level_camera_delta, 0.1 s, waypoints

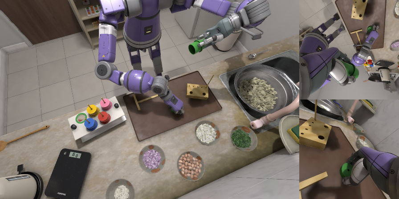R 132 835 346, 0 100 0, 85 0 -53, 42, tips 15 18 124, 24 75 125, 6 75 125, -10 40 62. L 181 456 453, -88 4 -48, 21 -86 -46, 33, tips 16 -22 124, 24 -70 125, 7 -70 125, -10 -43 56. Base. Camera 855, -2 90 44, 100 2 0

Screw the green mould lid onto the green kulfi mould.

R500500500500500500486t502530491i498483496m500484495r500500497 L500500500500500500485t503470490i497517495m499515495r500501501 B500500500
